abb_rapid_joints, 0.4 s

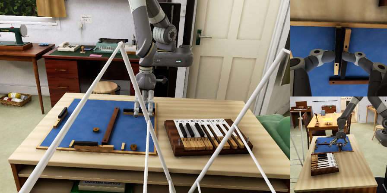R joints 46 38 41 118 -52 42 12, 533 -96 47, 5 0 -100, 100 -1 5, 13, tips 0 -19 158, 30 125 157, 0 17 161, -30 125 156. Torso joints 787. Base. Camera 1553 -66 570, -91 -3 -42, -4 100 3
MoveAbsJ [46.4,37.6,41.0,118.2,-52.3,41.9,12.4], vmax, fine, tool0;
g_MoveTo 13.0;
Set_thumb [0.0,-19.3,158.0];
Set_index [30.3,124.9,156.7];
Set_middle [0.0,17.1,160.5];
Set_ring [-30.3,125.3,156.5];
Set_torso [787.3];
Set_base [0.0,0.0,0.0];

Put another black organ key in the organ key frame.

MoveAbsJ [45.5,38.4,39.9,118.2,-53.0,40.6,13.7], vmax, fine, tool0;
g_MoveTo 12.9;
Set_thumb [0.0,-19.1,158.1];
Set_index [30.3,125.3,156.3];
Set_middle [0.0,17.6,160.4];
Set_ring [-30.3,125.2,156.6];
